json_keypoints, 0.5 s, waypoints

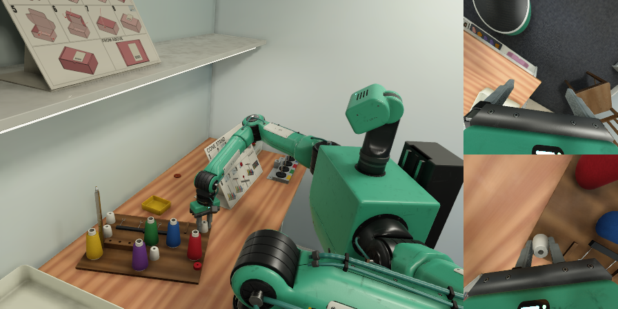R 491 -305 30, 0 0 -100, 86 51 0, 33. L 433 488 385, 0 0 -100, 0 100 0, 110. Base. Camera 516 779 881, -9 -90 -43, -99 6 8
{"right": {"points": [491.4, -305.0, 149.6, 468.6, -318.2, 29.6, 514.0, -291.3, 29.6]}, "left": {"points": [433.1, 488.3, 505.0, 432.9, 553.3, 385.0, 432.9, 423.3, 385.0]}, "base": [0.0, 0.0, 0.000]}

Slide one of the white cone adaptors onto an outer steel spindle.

{"right": {"points": [451.3, -346.3, 212.6, 432.6, -356.2, 92.5, 470.4, -336.0, 92.6]}, "left": {"points": [432.8, 488.4, 505.1, 432.6, 553.4, 385.1, 432.6, 423.4, 385.1]}, "base": [0.0, -0.1, 0.000]}
